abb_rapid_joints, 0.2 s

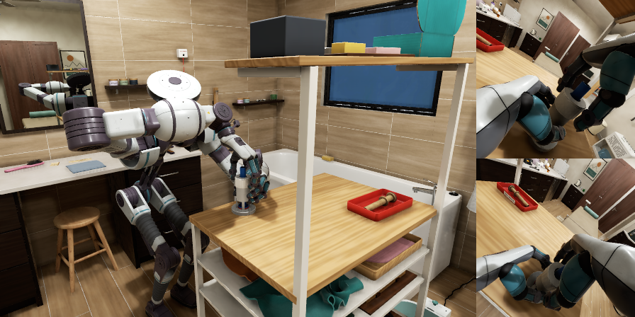R joints 152 47 -99 127 76 -85 84, 649 -102 126, -4 -2 -100, 100 -7 -4, 77, tips 21 7 153, 30 105 154, 5 105 154. L joints 65 22 -29 131 40 -66 82, 648 -98 65, 1 -91 -40, -100 -1 0, 45, tips 22 -24 153, 30 -89 155, 6 -90 154. Torso joints 281. Camera 1319 -942 519, -61 74 -28, 77 63 -2
T_ROB_R: MoveAbsJ [152.3,46.7,-99.2,126.8,75.7,-84.6,84.2], vmax, fine, tool0;
T_ROB_R: g_MoveTo 76.9;
T_ROB_R: Set_thumb [21.4,7.3,153.0];
T_ROB_R: Set_index [29.8,104.5,154.4];
T_ROB_R: Set_middle [5.3,104.7,154.0];
T_ROB_L: MoveAbsJ [65.2,21.9,-29.4,130.9,40.2,-66.2,82.1], vmax, fine, tool0;
T_ROB_L: g_MoveTo 45.2;
T_ROB_L: Set_thumb [22.1,-24.3,153.1];
T_ROB_L: Set_index [30.2,-89.5,154.5];
T_ROB_L: Set_middle [6.1,-90.5,154.4];
Set_torso [280.9];

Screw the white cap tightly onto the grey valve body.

T_ROB_R: MoveAbsJ [149.6,52.0,-96.6,125.8,80.1,-72.4,58.2], vmax, fine, tool0;
T_ROB_R: g_MoveTo 74.7;
T_ROB_R: Set_thumb [21.3,10.2,152.9];
T_ROB_R: Set_index [29.8,104.6,154.3];
T_ROB_R: Set_middle [5.3,104.9,154.1];
T_ROB_L: g_MoveTo 30.7;
T_ROB_L: Set_thumb [24.4,-50.2,147.1];
T_ROB_L: Set_index [30.0,-73.3,151.3];
T_ROB_L: Set_middle [5.6,-81.5,152.2];
